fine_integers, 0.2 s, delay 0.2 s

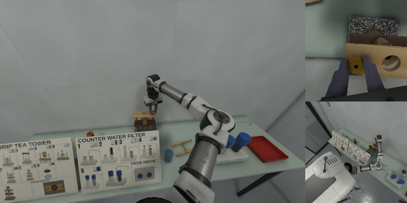R 793 11 249, 0 -1 -100, -38 93 -1, 25. Base. Camera 258 2 701, 82 2 -57, 2 -100 0
79297,1128,24893,6033,-30830,94,2477,0,0,0

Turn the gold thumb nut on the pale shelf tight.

79402,1029,24793,1957,-31340,82,0,-9,8,0
